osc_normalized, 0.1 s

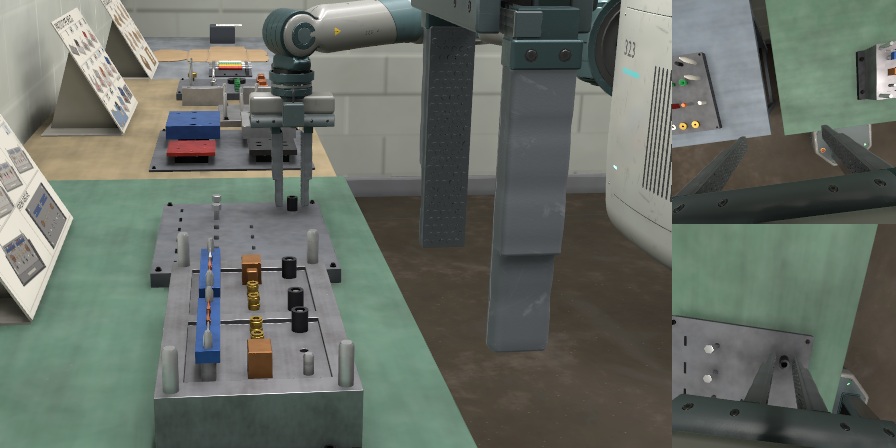R 452 -551 20, 0 0 -100, -100 1 0, 29. L 446 503 278, 0 0 -100, 0 -100 0, 128. Base. Camera 570 937 435, -12 -95 -29, -99 12 1

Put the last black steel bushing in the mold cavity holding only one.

[0.000, 0.000, 0.000, 0.000, 0.000, 0.000, 1.00, 0.000, 0.000, 0.000, 0.000, 0.000, 0.000, -1.00, 0.000, 0.000, 0.000]
